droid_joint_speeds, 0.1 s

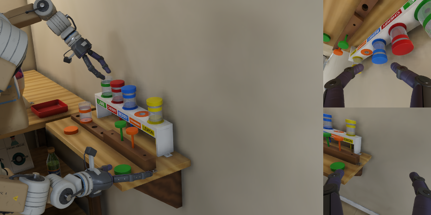R joints -37 5 -7 107 -7 8 78, 329 -196 113, 94 26 -21, 29 -94 16, 126, tips 0 -74 146, 0 74 147. L joints 54 47 -40 85 -69 -12 -27, 528 280 239, 46 -45 -77, 71 71 0, 53, tips 0 35 146, 0 -34 146. Torso joints 619. Base. Camera -221 -1208 741, 52 78 -36, 82 -57 -4

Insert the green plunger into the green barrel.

[0.00, 0.00, 0.00, 0.00, 0.00, 0.00, 0.00, 0.00, 0.000, 0.000, 0.000, 0.000, 0.000, 0.000, -0.20, -0.28, -0.12, 0.54, 0.13, -0.52, 0.47, 0.58, 0.000, 0.000, 0.000, 0.000, 0.000, 0.000, 0.000, 0.000, 0.000, 0.00]
